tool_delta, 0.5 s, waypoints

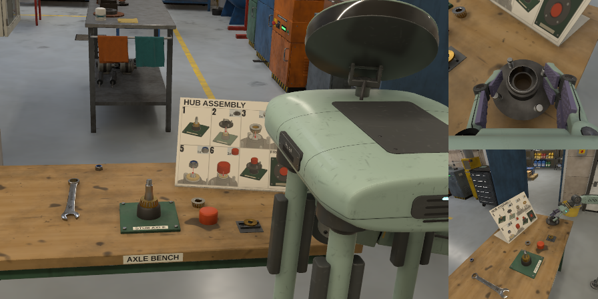R 319 801 1677, -55 63 55, 70 0 71, 71. Base. Camera 864, 2 37 93, 100 -5 0

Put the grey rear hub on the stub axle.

R494500505500500500472 B500500500
